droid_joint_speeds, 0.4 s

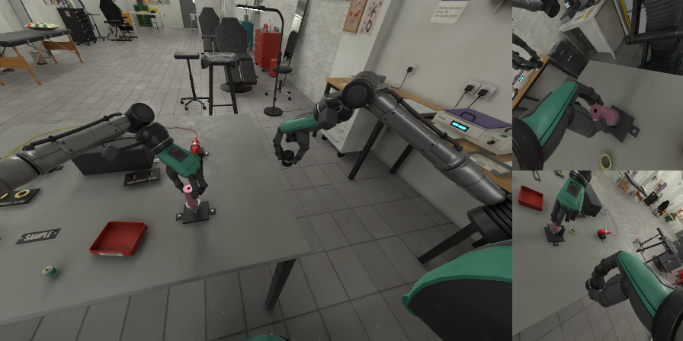R joints 42 66 -19 118 78 -77 2, 480 -254 996, 0 -1 -100, 82 58 0, 23, tips 15 28 124, 24 65 126, 7 66 125, -10 43 56, -22 42 51. L joints 89 17 -86 57 120 -86 -90, 528 17 893, -1 0 -100, 61 79 0, 24, tips 15 -27 124, 24 -66 125, 6 -66 125, -10 -40 64, -21 -39 58. Torso joints 233. Base. Head -20 34. Camera 143 -30 1292, 69 -28 -67, -33 -94 5

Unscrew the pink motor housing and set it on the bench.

[0.00, 0.00, 0.00, 0.00, 0.01, 0.00, 0.00, 0.92, 0.000, 0.000, 0.000, 0.000, 0.000, 0.000, 0.000, 0.000, 0.000, 0.000, 0.000, 0.000, 0.000, 0.000, 0.000, 0.17, 0.70, -0.31, 1.20, -0.55, 1.37, 2.18, 0.92, 0.002, -0.010, -0.002, 0.000, 0.008, -0.001, 0.000, 0.009, -0.004, 0.000, 0.000, -0.006, 0.001, -0.002, -0.006, -0.002, 0.000, 0.000, 0.000, 0.00, 0.00]
